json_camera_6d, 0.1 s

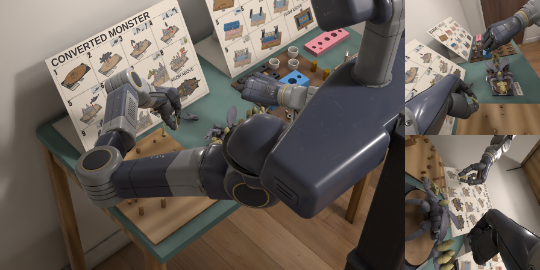R 113 -104 1770, -30 -3 95, -91 -28 -29, 0, tips 21 44 80, 17 47 124, 6 44 75, -10 40 66, -22 39 60. L -70 -32 1697, 23 74 64, -40 67 -63, 0, tips 15 -37 124, 16 -56 125, 6 -44 69, -10 -41 61, -21 -40 55. Base. Camera 1345, 1 -68 -73
{"right": {"position": [0.113, -0.104, 1.770], "rotation": [-0.276, 0.960, -0.056, -0.914, -0.280, -0.293], "gripper": 0.000, "thumb": [0.021, 0.044, 0.080], "index": [0.017, 0.047, 0.124], "middle": [0.006, 0.044, 0.075], "ring": [-0.010, 0.040, 0.066], "little": [-0.022, 0.039, 0.060]}, "left": {"position": [-0.070, -0.032, 1.697], "rotation": [0.886, 0.111, -0.450, -0.402, 0.668, -0.627], "gripper": 0.000, "thumb": [0.015, -0.037, 0.124], "index": [0.016, -0.056, 0.125], "middle": [0.006, -0.044, 0.069], "ring": [-0.010, -0.041, 0.061], "little": [-0.021, -0.040, 0.055]}, "base": [0.000, 0.000, 0.000]}

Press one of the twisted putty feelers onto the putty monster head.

{"right": {"position": [0.114, -0.104, 1.770], "rotation": [-0.276, 0.960, -0.056, -0.914, -0.280, -0.293], "gripper": 0.000, "thumb": [0.021, 0.044, 0.080], "index": [0.017, 0.047, 0.125], "middle": [0.006, 0.043, 0.075], "ring": [-0.010, 0.040, 0.067], "little": [-0.022, 0.039, 0.061]}, "left": {"position": [-0.010, -0.033, 1.694], "rotation": [0.894, 0.077, -0.440, -0.370, 0.682, -0.631], "gripper": 0.000, "thumb": [0.016, -0.042, 0.123], "index": [0.017, -0.051, 0.124], "middle": [0.006, -0.044, 0.069], "ring": [-0.010, -0.041, 0.062], "little": [-0.021, -0.040, 0.055]}, "base": [0.000, 0.000, 0.000]}
